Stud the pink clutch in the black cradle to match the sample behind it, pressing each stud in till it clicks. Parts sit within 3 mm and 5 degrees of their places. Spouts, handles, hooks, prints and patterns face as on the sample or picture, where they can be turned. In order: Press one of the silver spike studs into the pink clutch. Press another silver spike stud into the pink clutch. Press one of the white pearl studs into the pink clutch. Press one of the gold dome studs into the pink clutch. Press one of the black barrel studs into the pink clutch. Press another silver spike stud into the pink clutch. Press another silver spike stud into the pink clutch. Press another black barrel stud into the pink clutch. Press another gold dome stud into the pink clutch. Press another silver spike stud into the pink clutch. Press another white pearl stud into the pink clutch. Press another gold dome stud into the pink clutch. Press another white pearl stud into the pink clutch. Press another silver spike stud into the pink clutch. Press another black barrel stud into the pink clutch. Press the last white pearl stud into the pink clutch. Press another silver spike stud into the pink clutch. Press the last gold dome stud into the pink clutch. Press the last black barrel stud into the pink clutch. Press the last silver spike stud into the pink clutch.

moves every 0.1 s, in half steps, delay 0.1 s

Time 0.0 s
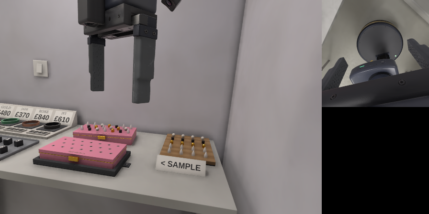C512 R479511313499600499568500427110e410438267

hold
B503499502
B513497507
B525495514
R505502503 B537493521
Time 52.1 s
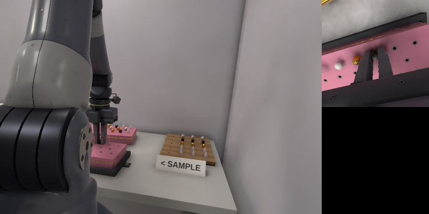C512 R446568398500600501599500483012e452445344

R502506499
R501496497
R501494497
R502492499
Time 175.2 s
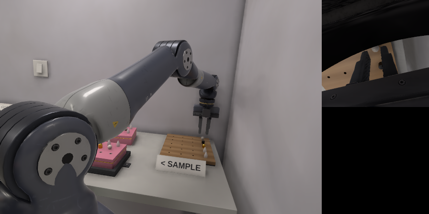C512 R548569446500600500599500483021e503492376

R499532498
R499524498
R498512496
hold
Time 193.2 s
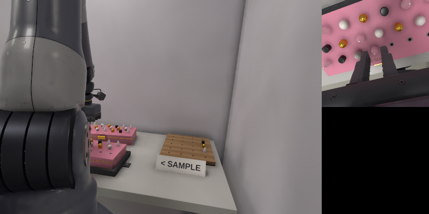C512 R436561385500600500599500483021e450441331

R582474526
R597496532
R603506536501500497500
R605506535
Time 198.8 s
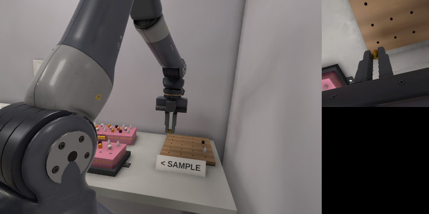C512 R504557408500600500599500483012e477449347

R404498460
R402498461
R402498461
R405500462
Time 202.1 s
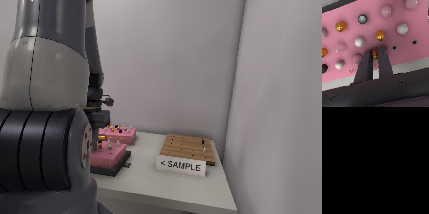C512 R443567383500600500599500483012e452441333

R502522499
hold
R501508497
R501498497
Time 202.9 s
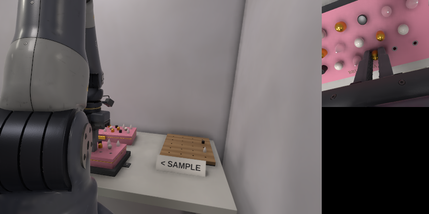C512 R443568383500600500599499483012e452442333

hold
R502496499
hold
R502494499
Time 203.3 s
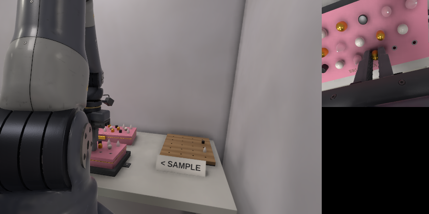C512 R443567383500600500599500483012e452441333

R502488499
R502490499
hold
R502504499
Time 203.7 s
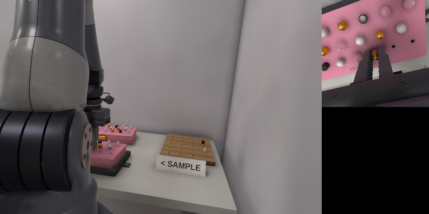C512 R443565383500600500599500483012e453441331

R502510499
R501510497
R501508497500500500510
R500506500500500500507
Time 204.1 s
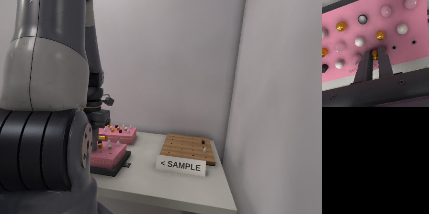C512 R443567383500600500599500483012e452441333

hold
R502498499
R501496497
R501482497
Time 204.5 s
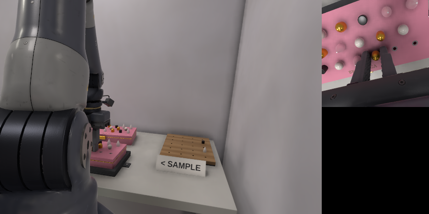C512 R443567383500600500599500483019e452442333

R502468499
R502476499
hold
hold
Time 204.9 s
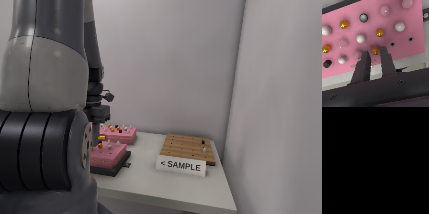C512 R443563383500600500599500483019e453440329

R502498499500500500481
hold
hold
hold
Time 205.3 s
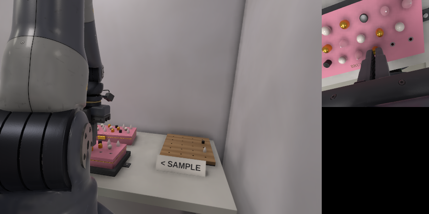C512 R443563383500600500599500483000e453440329

R502502499
R502508499
R499514498
R499518498
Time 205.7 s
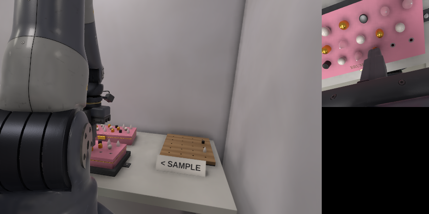C512 R443564384500600500599500483000e453441330

R501524497
R501528497
R501532497
R501534497
R501534497498500501500
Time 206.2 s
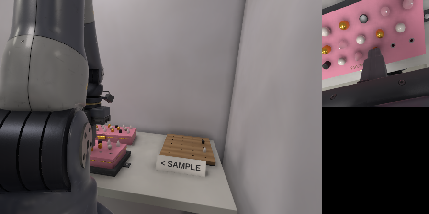C512 R443564384500600501599500483000e453441331

hold
hold
R501514497
R501498497498500501520
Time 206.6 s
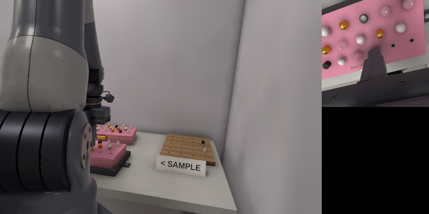C512 R443564384500600501599500483000e453441331

R501494497
hold
hold
hold
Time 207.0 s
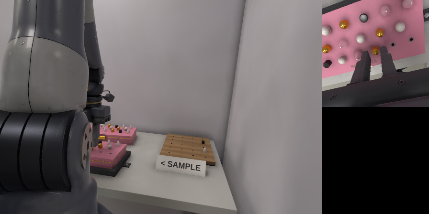C512 R443563383500600500599500483020e453441329

R502510499
R502520499
R502518499
R500512500
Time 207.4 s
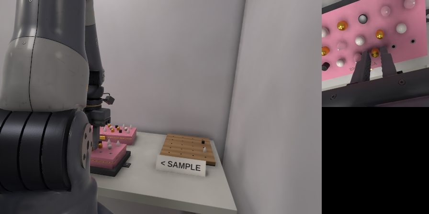C512 R443566383500600500599500483020e453441331

hold
hold
R501498497500500500480
hold
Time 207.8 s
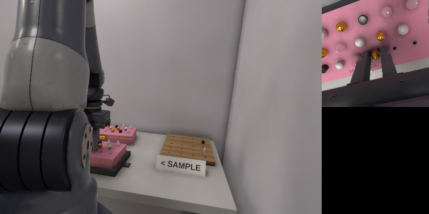C512 R443567384500600500599500483019e452441333

R502500499
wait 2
R502496499
R502494499
hold
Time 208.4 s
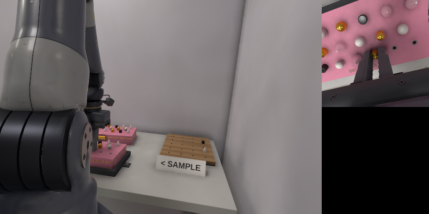C512 R443567383500600500599500483012e452441333

hold
hold
R502496499500500500510
R502496499500500500509
hold
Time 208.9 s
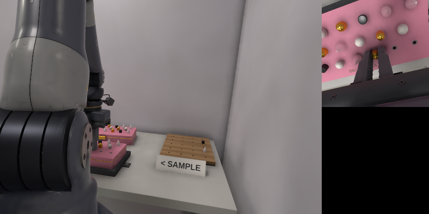C512 R443567383500600499599500483016e452441333

hold
R499490498
R501470497
R516456505
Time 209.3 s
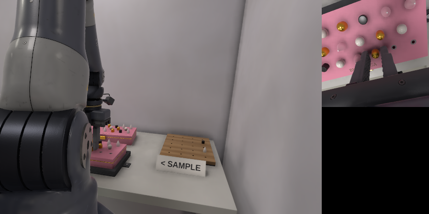C512 R443565383500600500599500483021e453441332

R542452519
R566464530
R585486541
R597502546
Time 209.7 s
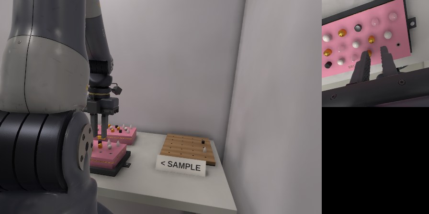C512 R451556387500600500599500483021e456440326

R599506545
R599506545
R597506546
R599506545
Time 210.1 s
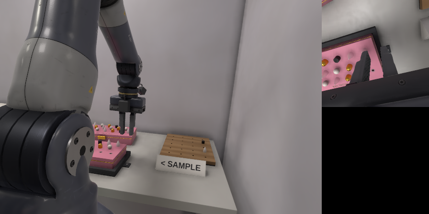C512 R472557398499600499599501483021e462442336

R599506545
R597506546501500497500
R597506546
R597506546
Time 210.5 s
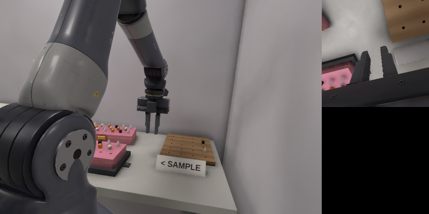C512 R493558408499600499599501483021e471448346

R597504546
R594504545
R596504544
R596506544
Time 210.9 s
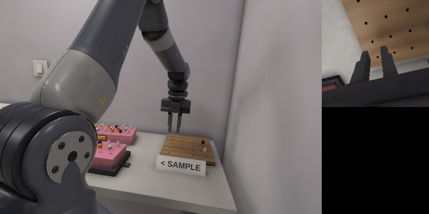C512 R514560419500600499599500483021e482456356

R596504544
R593510543
R588522542
R572530532
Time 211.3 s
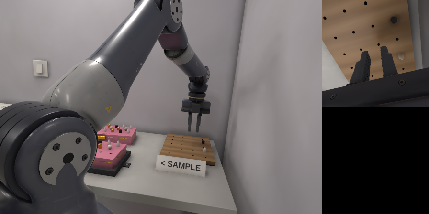C512 R535561429499600499599500483021e494468364

R547532520
R524524510
R506512503
hold
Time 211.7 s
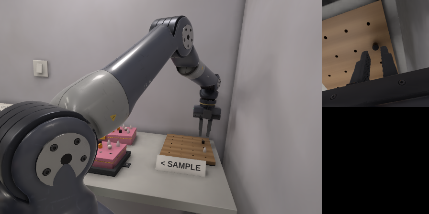C512 R546568435499600499599500483021e501480370

R499498498
hold
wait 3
R498498496
hold
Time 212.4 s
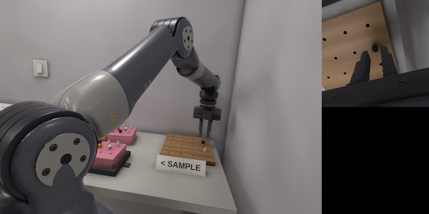C512 R546568435500600500599500483021e501480370

R499498498
hold
R499502498
R499514498
R499528498
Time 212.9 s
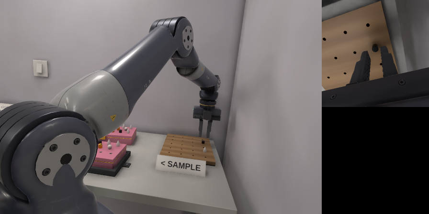C512 R546569435500600500599500483021e501480370

R499532498
R499524498
R499512498
hold
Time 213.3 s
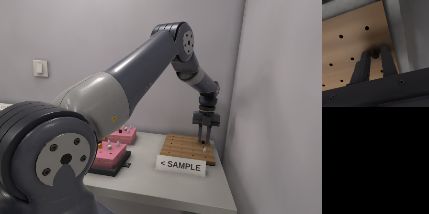C512 R546575435500600500599500483021e502482371

hold
R499498498500500500479
hold
hold
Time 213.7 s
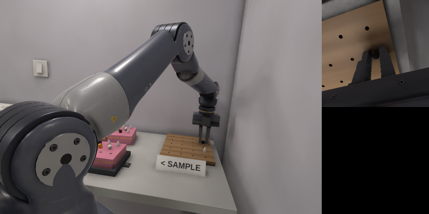C512 R546575435500600500599500483013e502482371

hold
R499496498
R499480498
R499458498
R493430495
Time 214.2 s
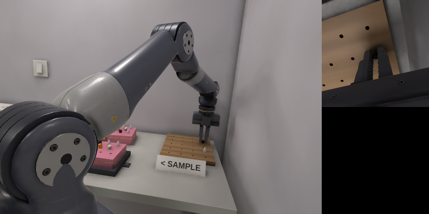C512 R546574435500600500599500483011e502482371

R482416487
R454432473
R428460459
R413482451
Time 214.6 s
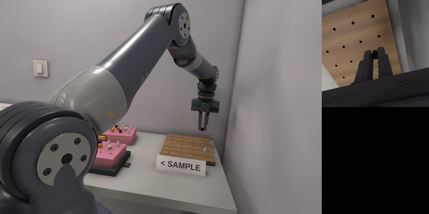C512 R541559432500600500599500483011e497472366

R409494449
R409498449
R409498449
R408498447
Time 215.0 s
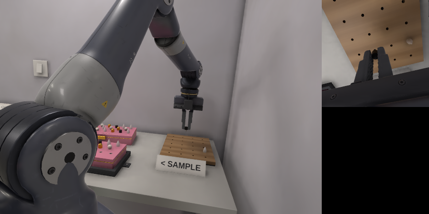C512 R522557421500600500599500483011e485458357

R408498447
R409498449
R409498449
R410498450
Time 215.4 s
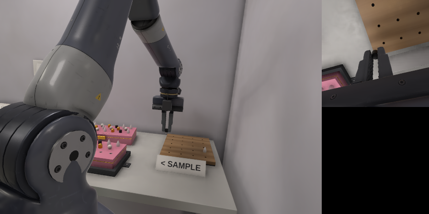C512 R501557410500600500599499483011e474449347

R410500450
R409500449
R409498449501500502500
R409498449
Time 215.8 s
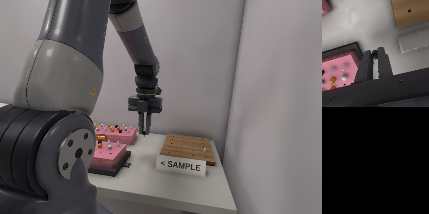C512 R481557399501600500599499483011e465443337

R410498450
R410500450
R414504453
R436510464
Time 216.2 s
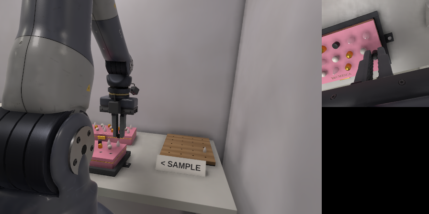C512 R462557387501600500599499483011e458440326

R458516477
R481516490
R496512497
R502506499
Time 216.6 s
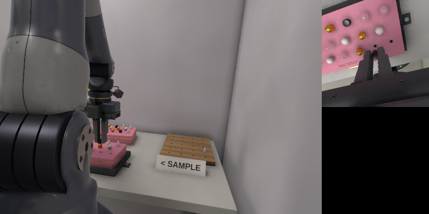C512 R451560382500600500599500483011e455439324

hold
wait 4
R503500501
hold
hold
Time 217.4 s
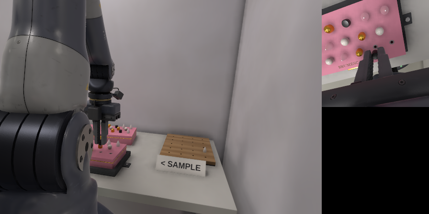C512 R452561382500600500599500483011e456439325

hold
R502510499
R501522497
R499526498
R500522500
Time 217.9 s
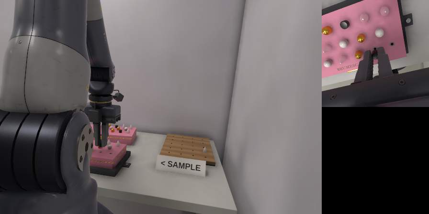C512 R452563382500600500599500483011e455440328

R502520499
R502520499
R501518497
R502522499
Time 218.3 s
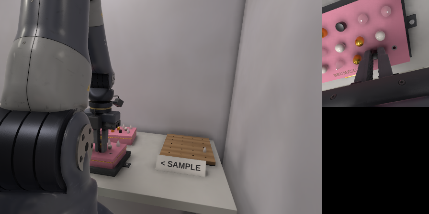C512 R452567382500600500599500483011e455441332

hold
hold
R501508497
R501498497
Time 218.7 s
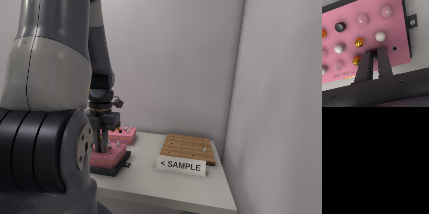C512 R452568382500600500599500483011e455441333

R501496497
R501494497
hold
hold
